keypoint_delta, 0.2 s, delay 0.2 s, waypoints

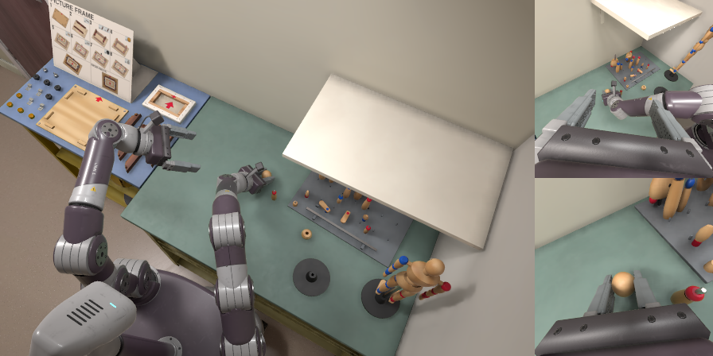R 4 1255 626, 59 64 49, 64 0 -77, 35. L -199 887 515, 80 58 15, 19 -1 -98, 94. Base. Camera 1284, 0 90 44, 100 0 0

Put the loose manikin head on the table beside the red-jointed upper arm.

R501502500485501515512502483 L500500501500501499501500499 B501500500
